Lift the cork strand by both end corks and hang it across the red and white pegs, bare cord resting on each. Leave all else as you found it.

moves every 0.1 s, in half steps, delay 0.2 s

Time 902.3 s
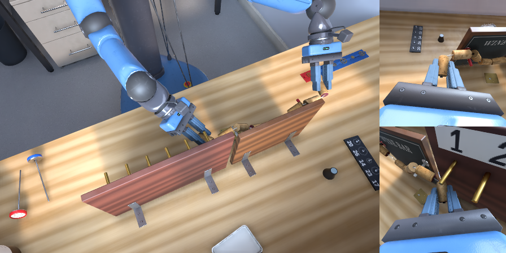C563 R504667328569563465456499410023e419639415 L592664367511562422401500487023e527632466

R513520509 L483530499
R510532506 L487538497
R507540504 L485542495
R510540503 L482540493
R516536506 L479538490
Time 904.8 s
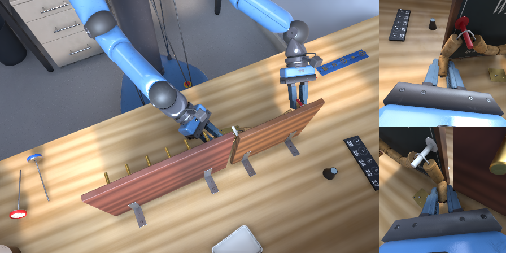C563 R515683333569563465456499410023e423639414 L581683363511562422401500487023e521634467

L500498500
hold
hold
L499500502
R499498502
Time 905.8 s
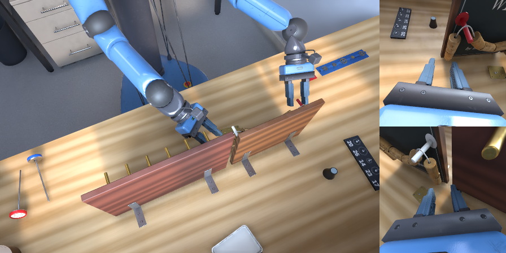C563 R510683335569563465456499410038e419640418 L580683368511562422401500486038e518636471

R446474533500500500528 L486472562500500500528
R457456535 L486456556
R467440535500500500540 L487440546500500500540
R474434533500500500532 L488434542500500500538
R480436530500498500525 L487436536500500500531
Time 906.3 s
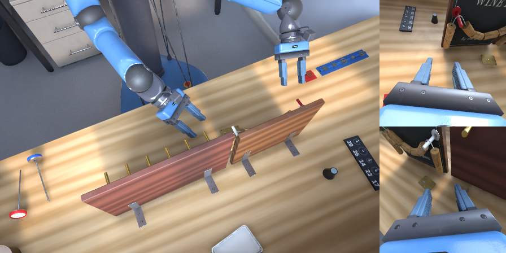C563 R497673344569563465456499410069e409642429 L577673384511562423401500486063e510640482

R486452522 L491452526
R490470515 L494470516
R495486506 L498486506
hold
hold
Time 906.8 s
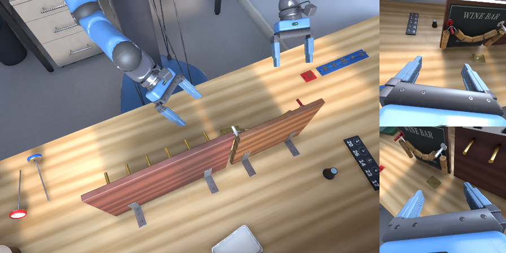C563 R493662350569563466456499410094e407642433 L574662391511562423401500486094e507641485

hold
hold
hold
hold
hold
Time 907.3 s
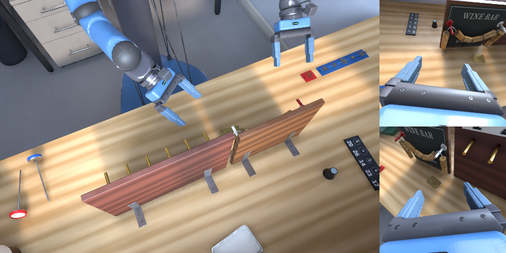C563 R493662350569563466456499410094e407642433 L575662391511562423401500486094e507641485

hold
hold
hold
hold
hold
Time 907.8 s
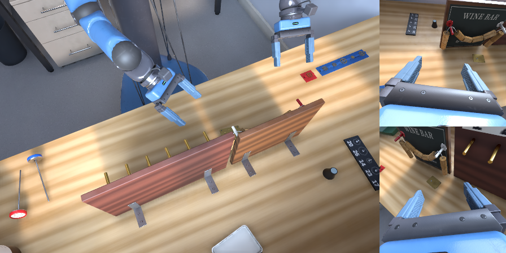C563 R493662350569563466456499410094e407642433 L575662391511562423401500486094e507641485

hold
hold
hold
hold
hold
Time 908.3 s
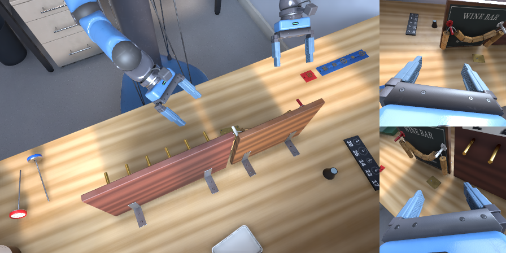C563 R493662350569563466456499410094e407642433 L575662391511562423401500486094e507641485

hold
hold
hold
hold
hold
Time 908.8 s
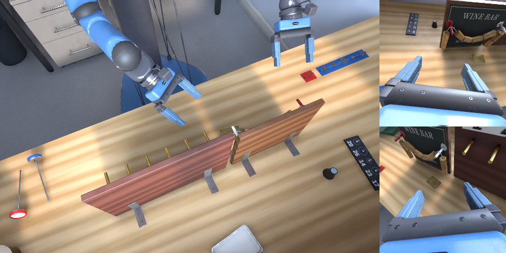C563 R493662350569563466456499410094e407642433 L575662391511562423401500486094e507641485

done
